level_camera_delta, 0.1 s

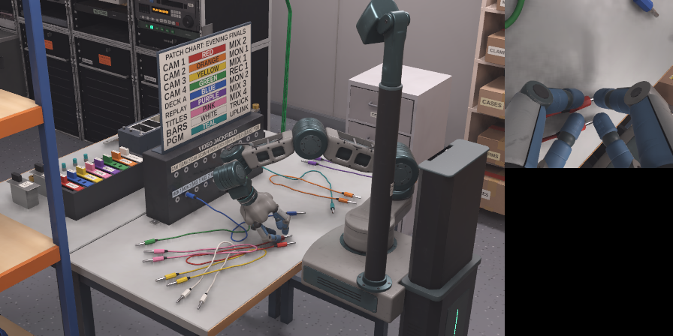R 78 1132 1952, 53 81 24, 82 -42 -40, 22, tips 0 -21 157, 21 0 158, 0 20 158, -21 0 158. Base. Camera 2016, 0 43 90, 100 0 0

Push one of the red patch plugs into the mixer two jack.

R499505501500500500501t500500501i500500500m500500500r500500500 B500500500
